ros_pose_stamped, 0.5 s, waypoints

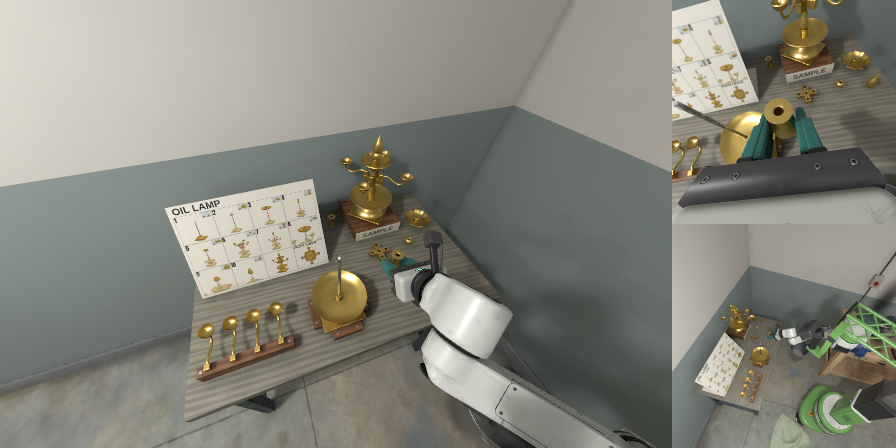R 827 126 241, 71 34 -61, 44 -90 0, 33. Base. Head 10 47. Camera 520 209 689, 67 12 -73, 18 -98 0
pose: {position: {x: 0.8267, y: 0.1262, z: 0.2409}, orientation: {x: -0.875, y: -0.203, z: -0.428, w: 0.097}}
gripper: {position: 0.0330}
base: {forward: 0.0000, left: 0.0000, turn_left: 0.000}
head: {pan: 0.182, tilt: 0.825}

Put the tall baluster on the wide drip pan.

pose: {position: {x: 0.8072, y: 0.1846, z: 0.3196}, orientation: {x: -0.860, y: -0.257, z: -0.422, w: 0.127}}
gripper: {position: 0.0000}
base: {forward: -0.0003, left: 0.0000, turn_left: 0.000}
